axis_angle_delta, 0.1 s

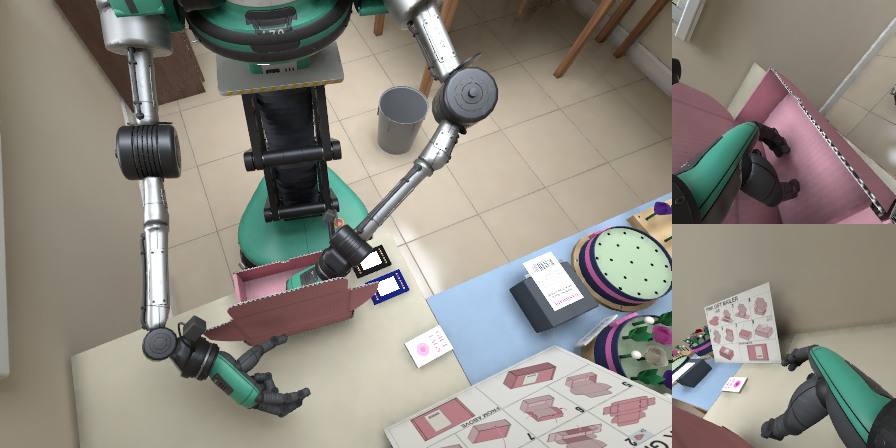R 650 -57 902, -21 82 -54, 97 25 0, 85, tips 15 -4 124, 23 96 126, 7 96 125, -10 40 66, -22 39 59. L 505 -10 780, 23 6 -97, -9 100 4, 40, tips 15 -19 124, 23 -72 125, 6 -75 125, -10 -40 66, -22 -39 59. Base. Camera 715 7 1605, -43 8 -90, 17 99 1

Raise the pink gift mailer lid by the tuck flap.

right position: -0.1 -0.1 -0.1; rotation: -0.61 0.22 -0.76 0.2; gripper: 8.2; thumb: 0.0 0.3 0.0; index: 0.0 -0.1 0.0; middle: 0.0 -0.1 0.0; ring: 0.0 0.0 0.0; little: 0.0 0.0 -0.1
left position: -0.1 0.2 -0.4; rotation: 1.00 0.03 -0.05 1.0; gripper: 4.1; thumb: 0.0 0.1 0.0; index: 0.1 0.0 0.1; middle: 0.0 -0.2 0.0; ring: 0.0 0.0 0.0; little: 0.0 0.0 0.0
